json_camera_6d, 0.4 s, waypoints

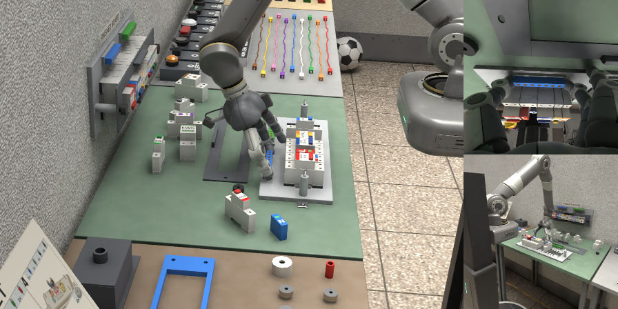R 84 8 1750, 41 83 38, 9 -46 89, 93, tips 0 -62 176, 30 94 176, 0 54 177, -30 95 176. Camera 837, 4 -89 -45
{"arm": {"position": [0.084, 0.008, 1.750], "rotation": [-0.908, 0.327, 0.262, 0.091, -0.456, 0.885], "gripper": 0.093, "thumb": [0.000, -0.062, 0.176], "index": [0.030, 0.094, 0.176], "middle": [0.000, 0.054, 0.177], "ring": [-0.030, 0.095, 0.176]}}

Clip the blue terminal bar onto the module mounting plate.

{"arm": {"position": [0.084, 0.004, 1.749], "rotation": [-0.908, 0.329, 0.260, 0.088, -0.457, 0.885], "gripper": 0.079, "thumb": [0.000, -0.053, 0.175], "index": [0.030, 0.095, 0.177], "middle": [0.000, 0.039, 0.175], "ring": [-0.030, 0.095, 0.176]}}
